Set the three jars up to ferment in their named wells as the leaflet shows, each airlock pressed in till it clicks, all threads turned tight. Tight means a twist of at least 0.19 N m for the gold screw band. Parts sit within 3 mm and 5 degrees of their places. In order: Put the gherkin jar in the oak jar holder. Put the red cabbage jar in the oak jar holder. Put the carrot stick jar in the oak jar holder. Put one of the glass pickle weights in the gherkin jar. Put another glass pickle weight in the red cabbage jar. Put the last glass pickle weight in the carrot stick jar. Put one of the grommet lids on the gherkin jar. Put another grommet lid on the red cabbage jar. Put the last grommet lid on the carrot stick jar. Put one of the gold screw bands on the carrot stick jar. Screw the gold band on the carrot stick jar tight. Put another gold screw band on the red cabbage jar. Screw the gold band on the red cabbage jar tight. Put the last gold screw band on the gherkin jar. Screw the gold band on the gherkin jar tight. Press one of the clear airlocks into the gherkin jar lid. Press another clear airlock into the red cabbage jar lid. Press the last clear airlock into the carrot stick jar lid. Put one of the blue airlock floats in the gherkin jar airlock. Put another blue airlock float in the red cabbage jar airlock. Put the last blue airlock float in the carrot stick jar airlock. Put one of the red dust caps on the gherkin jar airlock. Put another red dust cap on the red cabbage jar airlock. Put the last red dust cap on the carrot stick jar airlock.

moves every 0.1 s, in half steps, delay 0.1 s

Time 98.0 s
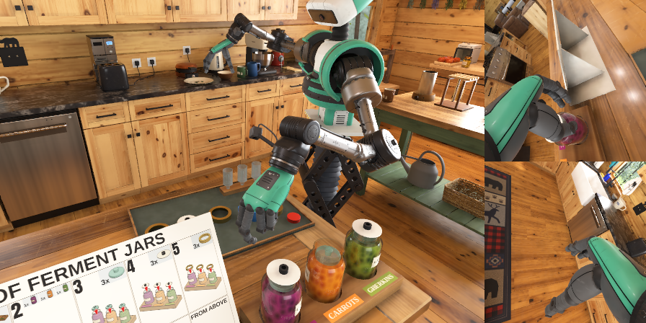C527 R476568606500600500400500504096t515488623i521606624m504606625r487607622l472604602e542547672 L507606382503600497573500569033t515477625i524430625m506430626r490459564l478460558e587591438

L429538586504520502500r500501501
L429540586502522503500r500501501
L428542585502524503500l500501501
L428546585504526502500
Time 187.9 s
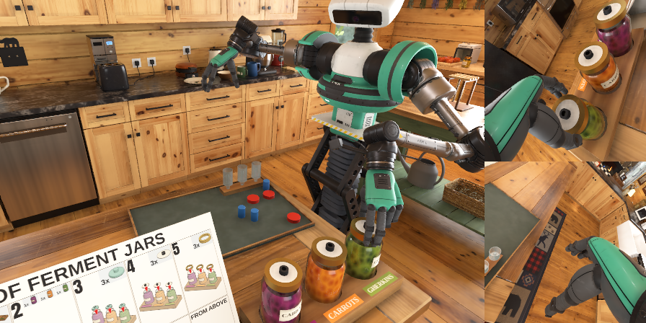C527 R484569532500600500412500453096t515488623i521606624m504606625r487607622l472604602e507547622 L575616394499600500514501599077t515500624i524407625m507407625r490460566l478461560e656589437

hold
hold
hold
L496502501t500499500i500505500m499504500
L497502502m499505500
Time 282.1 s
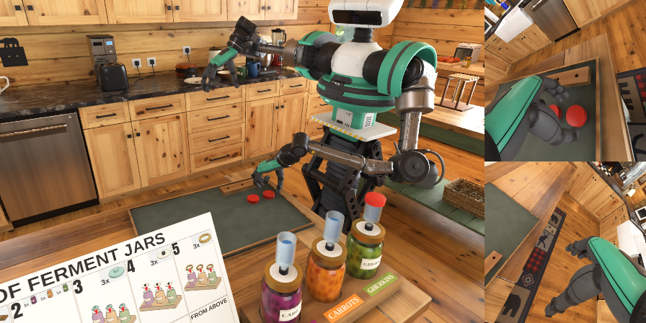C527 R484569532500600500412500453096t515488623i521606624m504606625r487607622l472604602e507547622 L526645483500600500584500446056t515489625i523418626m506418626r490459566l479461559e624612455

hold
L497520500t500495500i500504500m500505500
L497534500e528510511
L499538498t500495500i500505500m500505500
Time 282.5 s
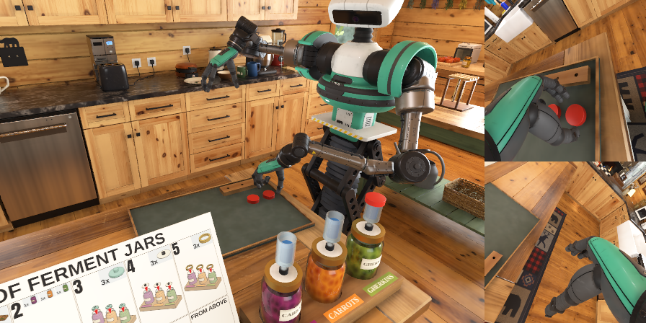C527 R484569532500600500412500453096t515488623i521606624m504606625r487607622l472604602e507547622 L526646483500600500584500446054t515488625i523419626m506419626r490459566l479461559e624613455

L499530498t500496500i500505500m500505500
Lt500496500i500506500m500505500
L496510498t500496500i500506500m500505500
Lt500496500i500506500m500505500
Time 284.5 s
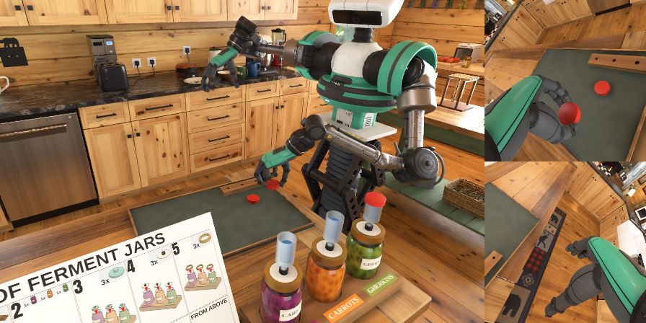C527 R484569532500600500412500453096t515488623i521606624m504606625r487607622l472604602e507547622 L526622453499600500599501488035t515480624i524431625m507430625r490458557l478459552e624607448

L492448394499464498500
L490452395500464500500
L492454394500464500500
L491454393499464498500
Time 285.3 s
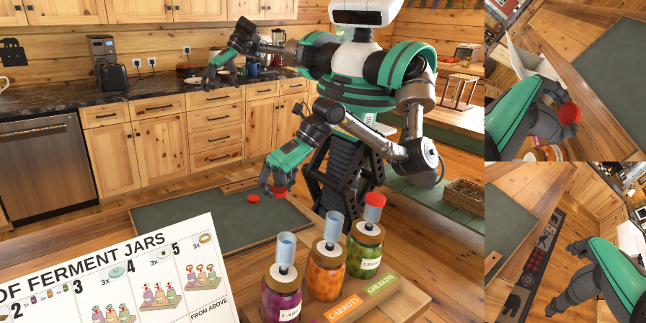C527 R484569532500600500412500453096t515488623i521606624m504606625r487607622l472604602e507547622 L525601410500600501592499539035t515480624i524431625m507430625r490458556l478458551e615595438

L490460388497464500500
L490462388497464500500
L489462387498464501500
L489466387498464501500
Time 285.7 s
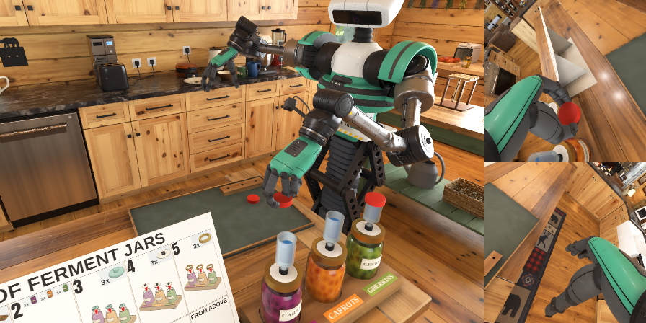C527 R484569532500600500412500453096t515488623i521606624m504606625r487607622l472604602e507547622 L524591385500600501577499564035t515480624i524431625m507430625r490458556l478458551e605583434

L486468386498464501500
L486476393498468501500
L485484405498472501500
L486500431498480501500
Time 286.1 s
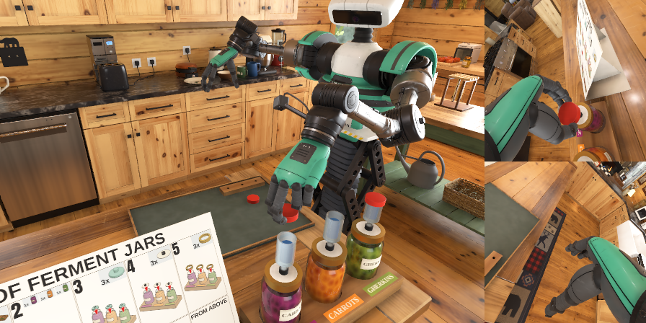C527 R484569532500600500412500453096t515488623i521606624m504606625r487607622l472604602e507547622 L524586367500600501563499578035t515480624i524431625m507430625r490458556l478458551e597571432

L487512455497488500500
L490516473497494500500
hold
hold
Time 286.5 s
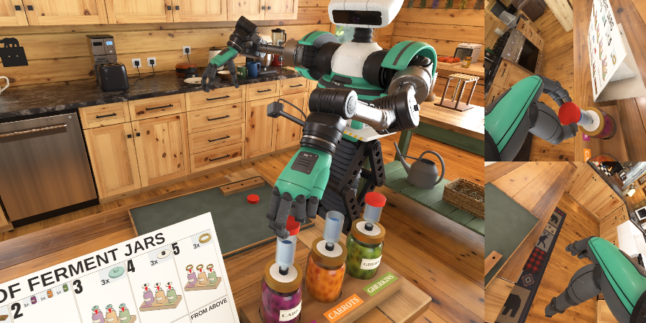C527 R484569532500600500412500453096t515488623i521606624m504606625r487607622l472604602e507547622 L523587360500600500556500583035t515480624i524431625m507430625r490458556l478458551e592563433

hold
L488508497490500497500
L486514501482500496500
L487520502483500497500
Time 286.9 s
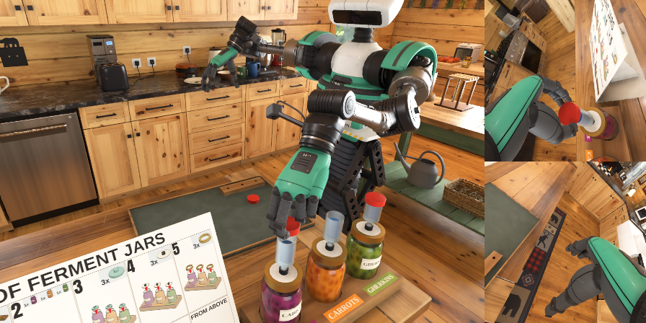C527 R484569532500600500412500453096t515488623i521606624m504606625r487607622l472604602e507547622 L523588361502600493556505583035t515480624i524431625m507430625r490458556l478458551e594567433

L490520500489500498500
hold
L492508493
hold
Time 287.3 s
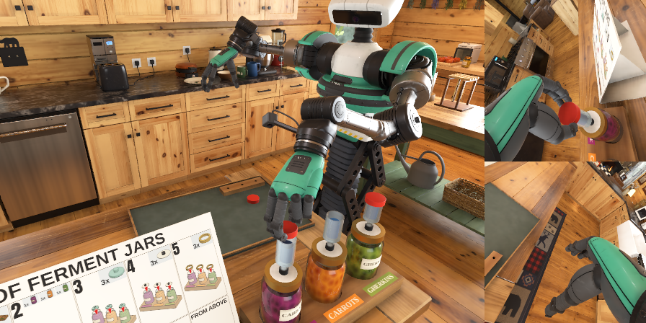C527 R484569532500600500412500453096t515488623i521606624m504606625r487607622l472604602e507547622 L522590362502599488556509582035t515480624i524431625m507430625r490458556l478458551e596571433

hold
hold
hold
L493502490
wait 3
L496510491
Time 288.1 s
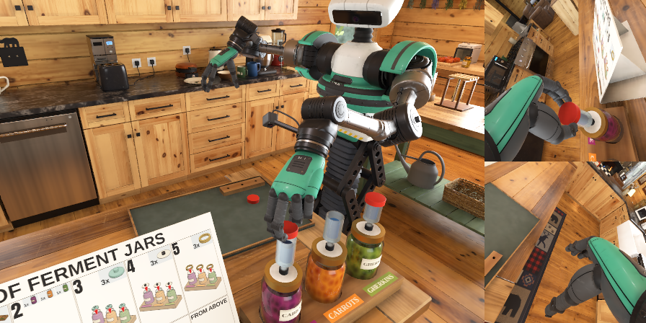C527 R484569532500600500412500453096t515488623i521606624m504606625r487607622l472604602e507547622 L523590361502599488556508582035t515480624i524431625m507430625r490458556l478458551e596571433

L496514488
L495514486
L494512485
L493512488503500500500
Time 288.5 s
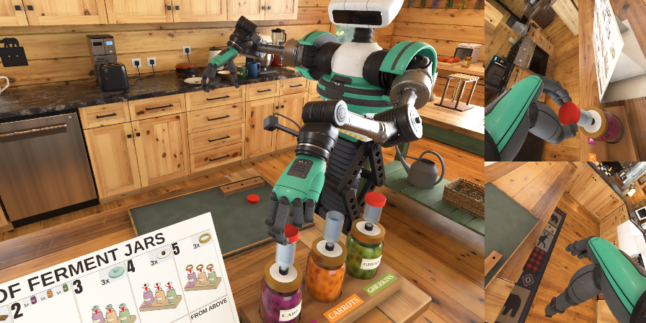C527 R484569532500600500412500453096t515488623i521606624m504606625r487607622l472604602e507547622 L523591361502599488556508582035t515480624i524431625m507430625r490458556l478458551e596572433

L493512490
L491510492503500500500
hold
hold
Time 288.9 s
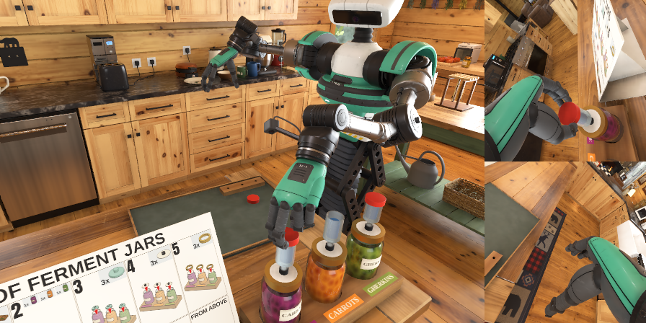C527 R484569532500600500412500453096t515488623i521606624m504606625r487607622l472604602e507547622 L523593360502599490556507582035t515480624i524431625m507430625r490458556l478458551e596572433

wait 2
L493506490510500503500
L492510489518500504500
L491512487515500504500
L490512490510500503500
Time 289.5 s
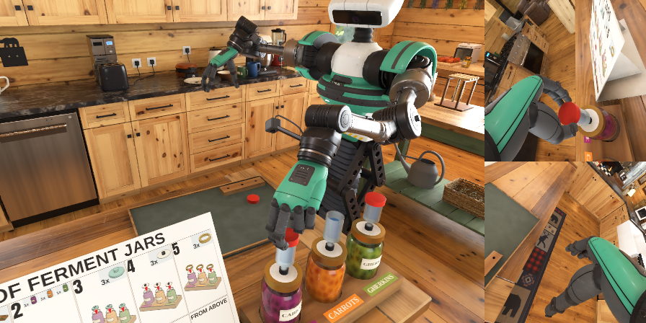C527 R484569532500600500412500453096t515488623i521606624m504606625r487607622l472604602e507547622 L523594360501600497557502582035t515480624i524430625m507430625r490458556l478458551e594568434

hold
L491506492503498500500
Lt503482496r499499500
hold
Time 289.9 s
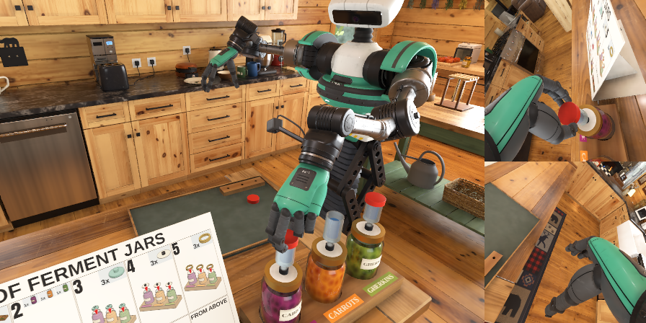C527 R484569532500600500412500453096t515488623i521606624m504606625r487607622l472604602e507547622 L523594360499600499556501583035t515480624i524430625m507430625r490458556l478458551e594568434

Lt502487498i499507499m499506498
L492504489t501496500i500502500m500502500r501500500
L491504487t500501500i500499500m500499500r501501500
Lt500501500
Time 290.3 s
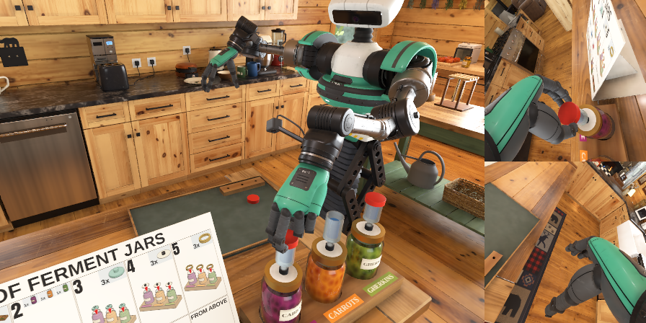C527 R484569532500600500412500453096t515488623i521606624m504606625r487607622l472604602e507547622 L523594360500600500556501583037t515481624i524430625m506429625r490457556l478458551e594568434

Lt500502500i500498500m500498500
L490502490t500502500i500498500m500498500
L490498490t500505500i500493500m500493500r500500501l500501501
L492484489500502500500t500507500i500491500m500491500r500501504l500502504
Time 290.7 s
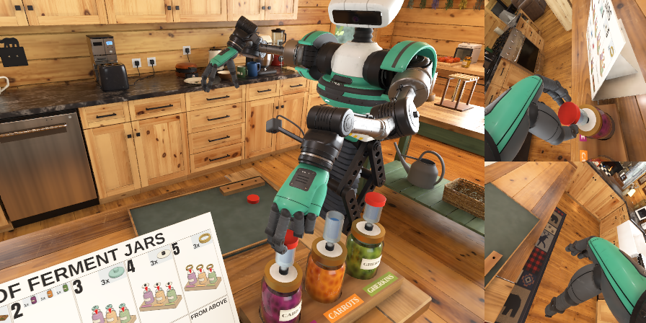C527 R484569532500600500412500453096t515488623i521606624m504606625r487607622l472604602e507547622 L523594360500600500556500583042t515483624i524427625m506426625r491458556l478458551e593568434

L491468494500504500500t500505500i500492500l500501503
L490464520501512502500t500502500r499501506l501501506
L487470549503522500500
L488492578502528499500r500500504
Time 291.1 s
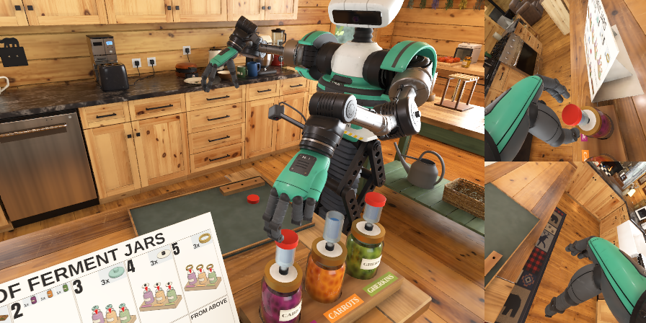C527 R484569532500600500412500453096t515488623i521606624m504606625r487607622l472604602e507547622 L522587366499600500563501578056t515489624i524418625m506418625r490460563l479461558e595569433

L488514595502532499500r500500502l500500502
L489532603502534499500r500500502
L487538604503534500500
L487544601503534500500
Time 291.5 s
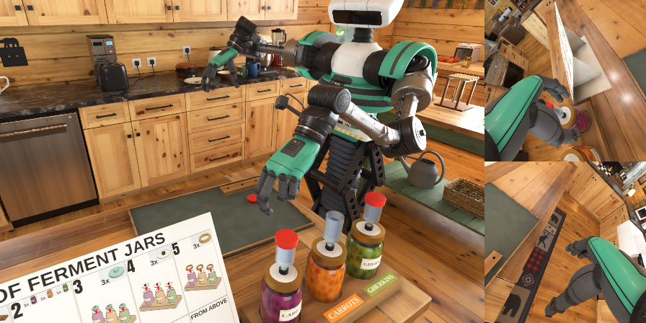C527 R484569532500600500412500453096t515488623i521606624m504606625r487607622l472604602e507547622 L521590384500600499577501564056t515489624i524418625m506418625r490460566l479461560e601580434

L487548601503536498500
L488550598503536498500
L488550598503534500500
L488552598503534500500
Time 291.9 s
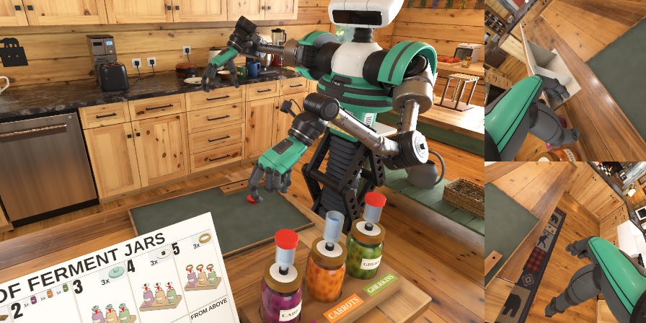C527 R484569532500600500412500453096t515488623i521606624m504606625r487607622l472604602e507547622 L519600407500600499591500540056t515489624i524418625m506418625r490460566l479461560e608593439

L486554599503534500500
L487556597503534500500
L488556595503534500500
L487556594502534499500
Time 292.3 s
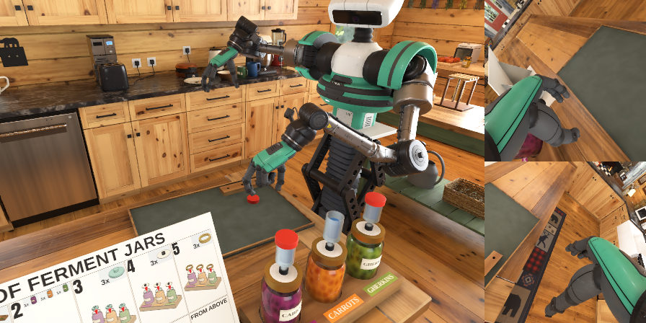C527 R484569532500600500412500453096t515488623i521606624m504606625r487607622l472604602e507547622 L517611428500600499599500517056t515489624i524418625m506418625r490460566l479461560e612600443

L487556594502534499500
L489558593502534499500
L489560593503534500500
L487560591501532502500
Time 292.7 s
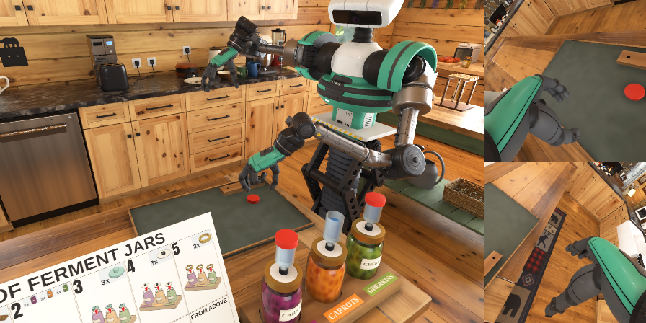C527 R484569532500600500412500453096t515488623i521606624m504606625r487607622l472604602e507547622 L515622448500600500600500492056t515489624i524418625m506418625r490460566l479461560e613605448

L487562591501532502500
L489564590502532499500
L489564587502532499500
L490560574501530502500
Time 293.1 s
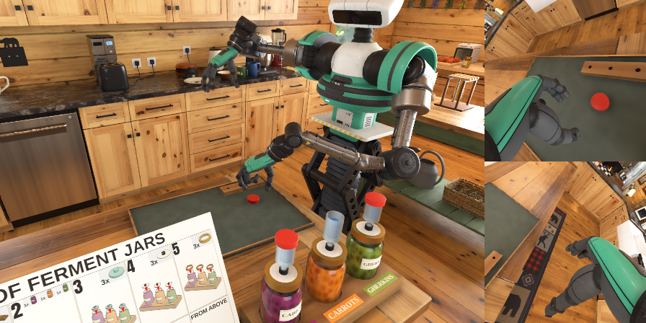C527 R484569532500600500412500453096t515488623i521606624m504606625r487607622l472604602e507547622 L514633465501600500596499472056t515489624i524418625m506418625r490460566l479461560e613609453

L491556559501526502500
L493550535500516500500
L495540514
L497526500500502500500
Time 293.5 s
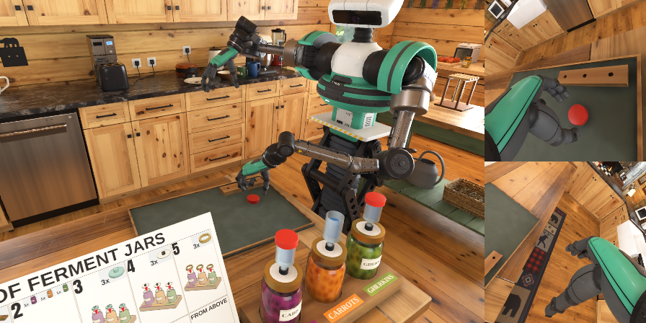C527 R484569532500600500412500453096t515488623i521606624m504606625r487607622l472604602e507547622 L513644476500600500591500458056t515489624i524418625m506418625r490460566l479461560e612611457

hold
hold
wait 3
L493504498
hold
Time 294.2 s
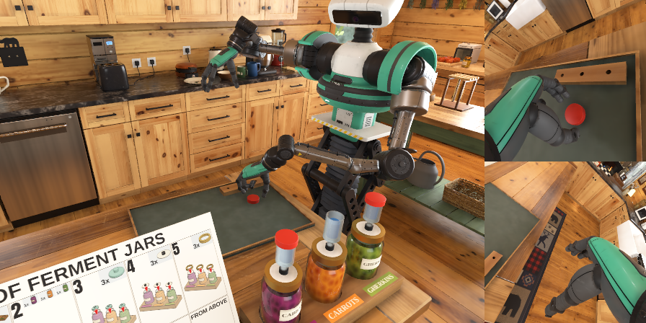C527 R484569532500600500412500453096t515488623i521606624m504606625r487607622l472604602e507547622 L513645476500600500590500457056t515489624i524418625m506418625r490460566l479461560e613612457

hold
hold
L496520498t500495500i500505500m500505500
L496536501
L496538501t500495500i500505500m500505500
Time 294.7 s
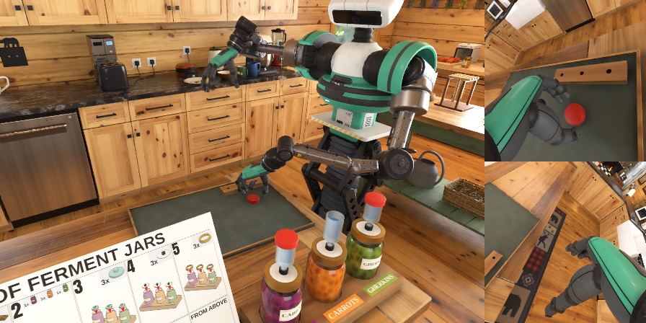C527 R484569532500600500412500453096t515488623i521606624m504606625r487607622l472604602e507547622 L513647476500600500590500457051t515486624i524420625m506421625r490460566l479461560e612612458

L496530498t500496500i500505500m500505500
L496518498t500496500i500505500m500505500
Lt500496500i500505500m500505500
Lt500496500i500505500m500505500
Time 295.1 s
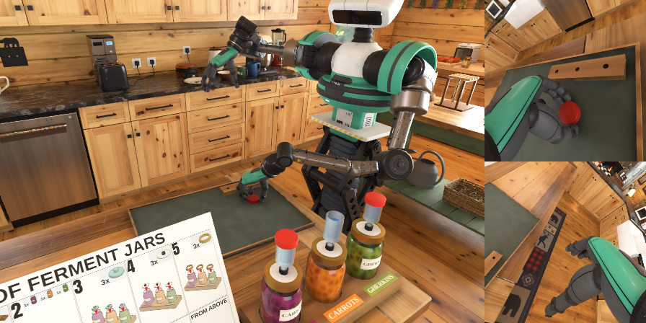C527 R484569532500600500412500453096t515488623i521606624m504606625r487607622l472604602e507547622 L512651476500600500590500457040t515483624i524427625m506428625r490460566l479461560e613612459

Lt500495500i500506500m500505500
Lt501499500i499501500m500501500
Lt501492499i499503499m500502499r500500499l500500499
Lt502485497i499505498m500505498r500500497l500500497
L498506497t502480496i499508498m500507498l501500497
